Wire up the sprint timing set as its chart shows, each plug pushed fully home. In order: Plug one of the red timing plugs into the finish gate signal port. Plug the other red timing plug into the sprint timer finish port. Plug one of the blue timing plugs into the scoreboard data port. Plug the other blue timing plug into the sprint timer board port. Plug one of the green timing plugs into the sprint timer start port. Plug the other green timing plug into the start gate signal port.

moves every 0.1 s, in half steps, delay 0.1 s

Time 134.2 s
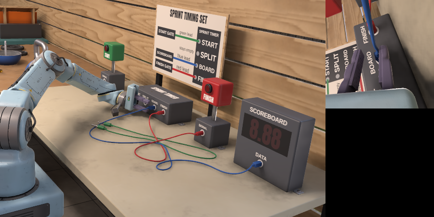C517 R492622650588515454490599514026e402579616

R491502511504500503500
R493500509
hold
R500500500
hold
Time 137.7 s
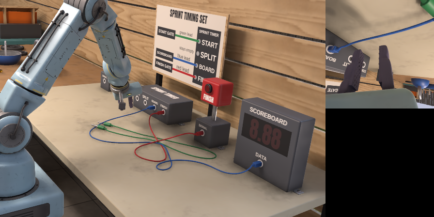C517 R469617633510590542409526468026e446516553

R486512471492456519500e581536452
R488510469494454519500e579542454
R490510469494454519500e570544461
R488510467494452517500
R488510467496452515500
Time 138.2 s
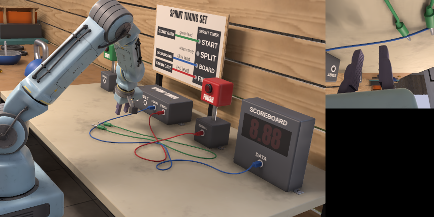C517 R466619625480591535426509433026e466525541

R490510469497456510500
R493510473497460508500
R494506481497470508500
R497504488499480506500
R497502494
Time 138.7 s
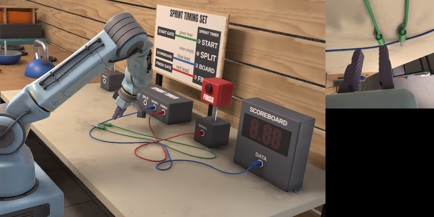C517 R463621617459589520458501409026e476534537

hold
hold
hold
R490506503498498500496
R479510507
R467518512500498500500
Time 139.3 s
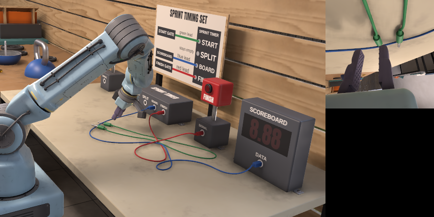C517 R462622617458589518460500408023e477535537

R463522513500496498500
R471528510
R485528506
R495524505
R501516506
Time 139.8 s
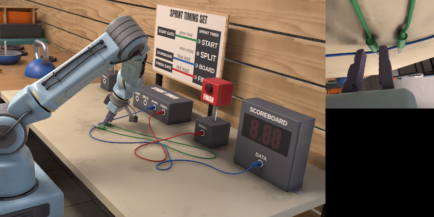C517 R455628619459589517462500407022e476537543

hold
R500502500
R498500500500500500478
R500500500
hold
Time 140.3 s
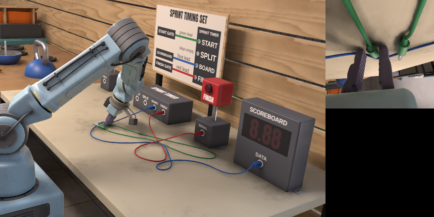C517 R455630620459589517462500407022e477538544

hold
hold
hold
hold
hold
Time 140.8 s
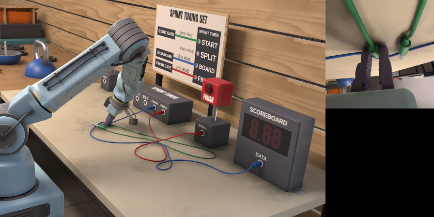C517 R455630620459589517462500407012e477538544

R511496495
R525486489
R533464488500502500500
R532446494500508500500
R521450509500524500500
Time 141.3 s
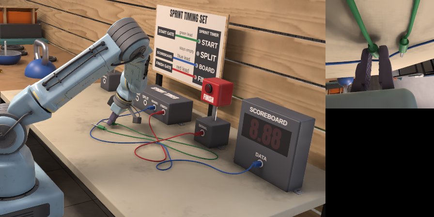C517 R459627618459589517462500408012e477537541

R511466527500540500500
R507482537500548500500
R503492538500550500500
R503496538500550500500
R502496536500550500500
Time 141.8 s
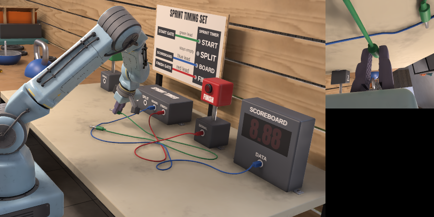C517 R463618625467589530432500427012e471529541

R504496536500550500500
R504496536500550500500
R502496536500550498500
R502496536500550498500
R502496536500550498500
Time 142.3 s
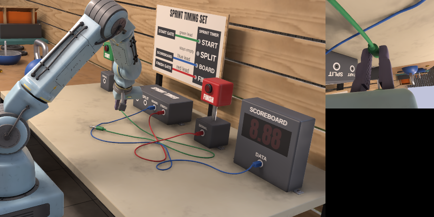C517 R463618634482589541408499462012e460523549

R504498536500550500500
R504496534500550500500
R506496533500550498500
R504498536500550498500
R507500539500550498500
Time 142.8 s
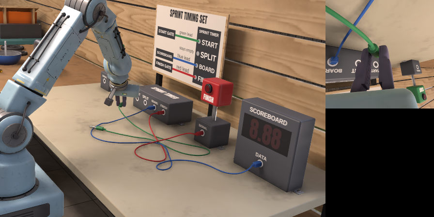C517 R465617645505589544401499513012e443519562

R509502541500550500500
R508506545500550500500
R510510549500550498500
R511512553500550498500
R513514553500548500500
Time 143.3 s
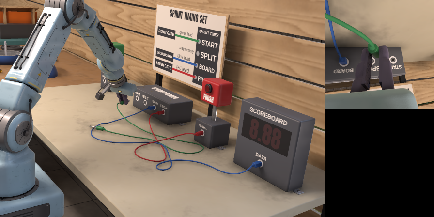C517 R467618656525589537418499557012e424523580

R512516551500544500500
R511514539500532498500
R507508525500520498500
R503504512500510500500
hold
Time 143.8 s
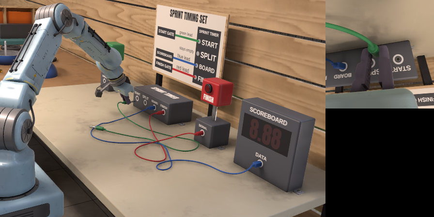C517 R470621668537589527442500581012e414535594

hold
hold
R498500514
R494500531500500498500
R493502541
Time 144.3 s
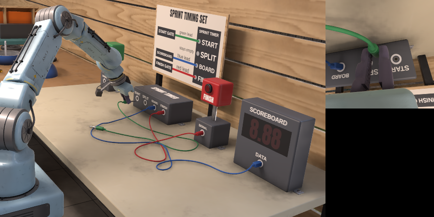C517 R469621671537589526443500582012e413536595

R497500541502500498500
R506500532
R511500521
R516498516
R520500514
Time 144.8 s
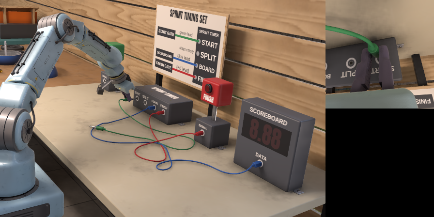C517 R470621679538589527443500582012e414543600

R520500512
R520500512
R520500514
R522502515
R522500515502500498500
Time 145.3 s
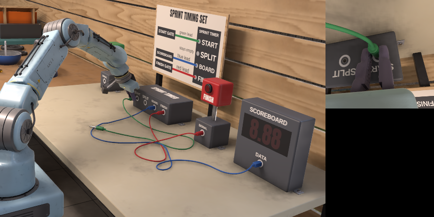C517 R474621682538589526443500582012e418547602

R524502517
R517502510
hold
hold
R506500503
R500500500
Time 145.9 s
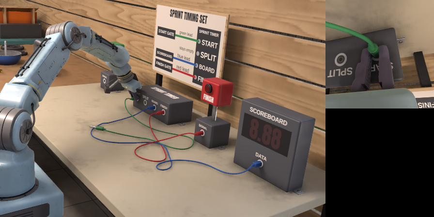C517 R476621684538589526443500582012e420549603

R500500498
hold
R500500498
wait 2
R500500498500500500513
hold
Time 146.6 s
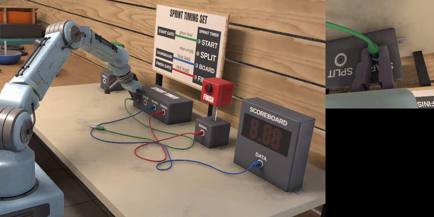C517 R476621683538588527443500582012e419548603

hold
hold
R500500500
R498500502
hold
R498500502
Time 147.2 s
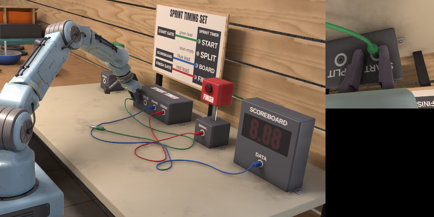C517 R476621684538588527443500582025e419548603

hold
hold
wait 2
R494488497
R485472492
R469454476500494500500
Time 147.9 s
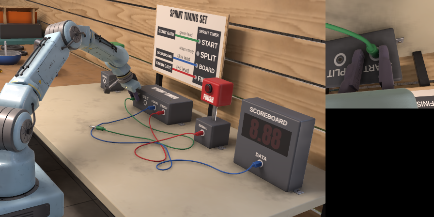C517 R476620684538588527443500582025e419548603

R459450461500486500500
R465464448498470500500
R479490444498456500500
R489506443498450502500
R489508443500448502500
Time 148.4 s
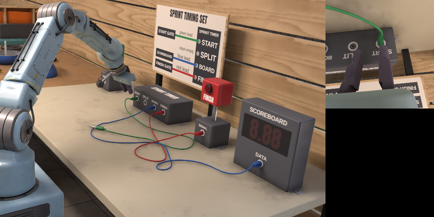C517 R468611673532588534427500568025e417531590

R491510445500450502500
R489510443498450500500
R489510443498448500500
R491508443500450502500
R493508442500450502500
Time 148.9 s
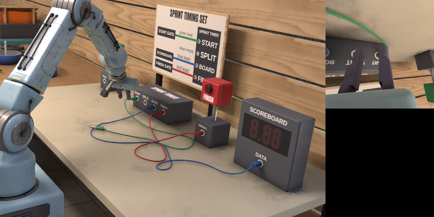C517 R465614657512589544403501526025e434521573

R491510443498450500500
R491510443498448500500
R491510443498448502500
R491510441500450502500
R491510441500450502500
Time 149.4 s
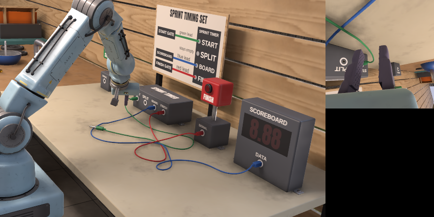C517 R462616642491589544402501478025e452521556

R493510440498448502500
R493510440498448500500
R491512441498450500500
R492510438498450500500
R494510438498450500500
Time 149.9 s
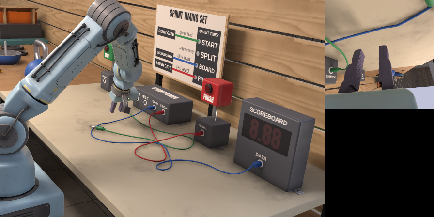C517 R460619625472590534424501435025e465525542

R492510438500450500500
R493510442500452502500
R494510448498456502500
R495508460498466500500
R497504474500478500500
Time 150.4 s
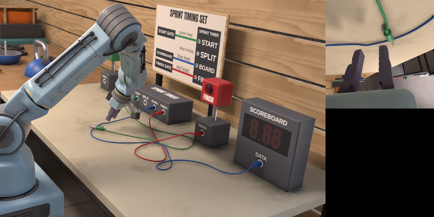C517 R458621611460590520456500410025e472529533

hold
hold
R500500500
hold
R498500500
R490504503500498500500
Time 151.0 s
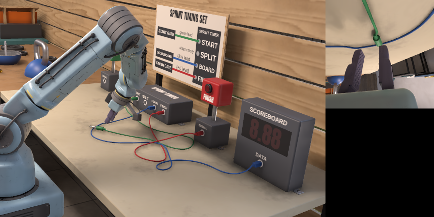C517 R458622606458590514469500405025e473529532

R480510504
R469518508500498500500
R463524509
R473528507500498498500
R486528502
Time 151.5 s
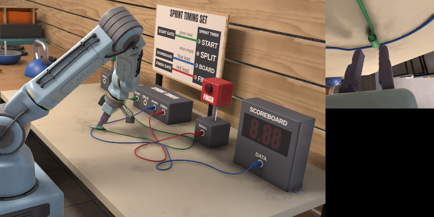C517 R451626608458590513470500404025e473530535

R496522502
R500514504
R500506504
R500502502
hold
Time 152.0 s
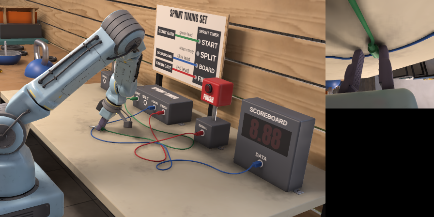C517 R450630608458590513471500404025e474532539

R500500500500500500474
hold
hold
hold
hold
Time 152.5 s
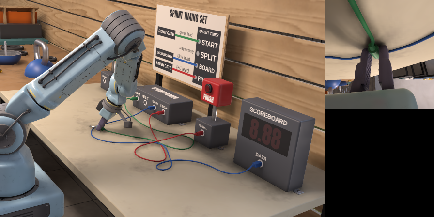C517 R450630608458590513471500404013e474532539

hold
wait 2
R500486500
R500470500
R500450500
R502438502
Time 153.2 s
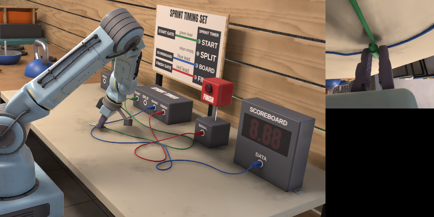C517 R450627608458590513471500404012e473531538

R500444500
R498462500
R500482500498500502500
R500494500
hold
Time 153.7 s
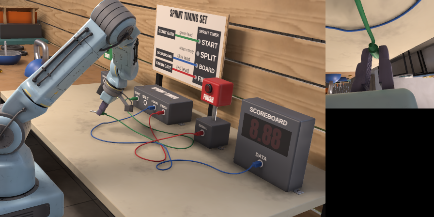C517 R450615608458590513471500404012e468525533

R500500500
B500501500
B501507500
B501518500
B500530500
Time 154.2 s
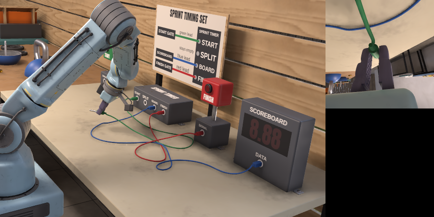C517 R449615610458590513471500404012e468525534

B501542499
B502551499
B501557499
B501560499
B502560499
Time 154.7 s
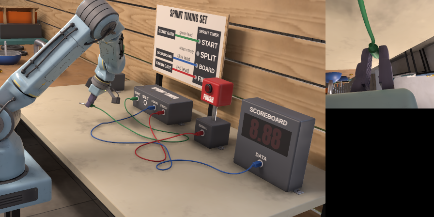C517 R434615631458590513471500404012e454525553

B501559499
B501554500
B501545500
B500534500
B500523499
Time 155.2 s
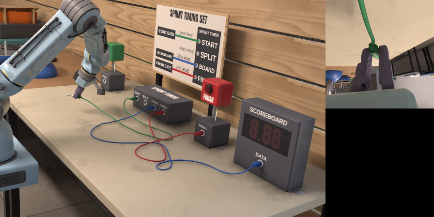C517 R418615655458590512471499404012e437525578

B501511500
hold
hold
hold
hold
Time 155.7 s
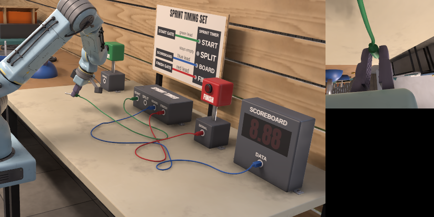C517 R416615658458590513471500404012e434525583

R501500508500508500500
R502500518500516500500
R502500532500528500500
R503500542500540500500
R504500550500548500500
